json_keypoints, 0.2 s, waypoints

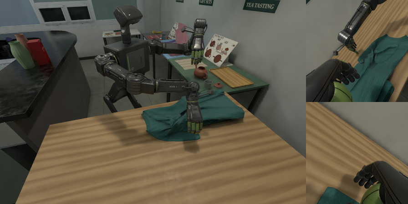R 656 -87 896, 0 0 -100, 73 -68 0, 45, tips 15 17 124, 21 77 125, 4 77 125, -12 78 122, -28 80 109. L 427 225 1124, 1 1 -100, -51 86 0, 55, tips 15 -12 124, 21 -82 125, 4 -82 125, -12 -83 122, -28 -85 109. Base. Camera 841 -605 1488, -54 56 -63, 73 68 -3
{"right": {"points": [656.0, -87.2, 1016.4, 632.0, -64.9, 896.4, 679.9, -109.2, 896.4], "thumb": [14.9, 16.7, 124.3], "index": [20.9, 76.8, 125.1], "middle": [4.0, 77.1, 125.2], "ring": [-12.3, 77.9, 121.9], "little": [-27.6, 80.0, 109.4]}, "left": {"points": [426.2, 223.8, 1243.7, 408.1, 257.1, 1123.8, 446.1, 192.4, 1123.6], "thumb": [15.3, -11.9, 124.2], "index": [20.8, -82.0, 125.4], "middle": [3.9, -81.9, 125.5], "ring": [-12.4, -83.0, 122.0], "little": [-27.8, -84.8, 109.2]}, "base": [0.0, 0.0, 0.000]}

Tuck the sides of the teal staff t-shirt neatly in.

{"right": {"points": [657.7, -87.1, 1010.2, 633.7, -64.6, 890.3, 681.8, -109.2, 890.2], "thumb": [15.4, 16.4, 124.0], "middle": [4.0, 77.2, 125.2], "ring": [-12.3, 77.7, 121.9], "little": [-27.8, 79.6, 109.6]}, "left": {"points": [426.5, 224.0, 1243.6, 408.2, 257.5, 1123.7, 446.5, 192.5, 1123.5], "thumb": [15.4, -11.6, 124.2], "index": [20.8, -82.1, 125.5], "middle": [3.9, -82.1, 125.5], "ring": [-12.5, -83.3, 122.0], "little": [-27.8, -85.3, 109.1]}}
